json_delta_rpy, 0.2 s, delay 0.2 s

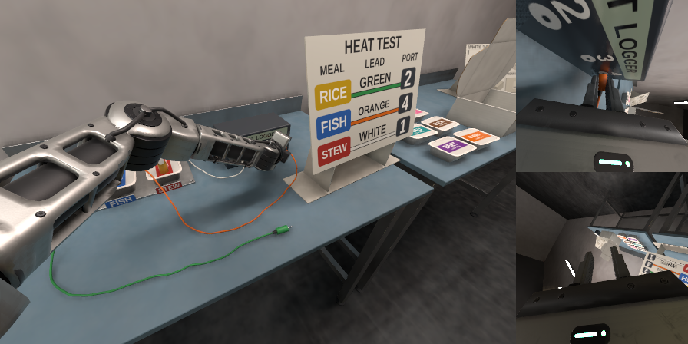R 122 -504 342, 81 -40 -42, 3 76 -66, 32. L 738 127 50, 92 -5 -39, 35 -36 87, 14. Base. Head 17 38. Camera 122 25 423, 76 23 -61, 29 -96 0

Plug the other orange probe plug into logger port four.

{"left": {"position": {"x": 2.7, "y": 2.1, "z": 0.4}, "grip": 0.00}}
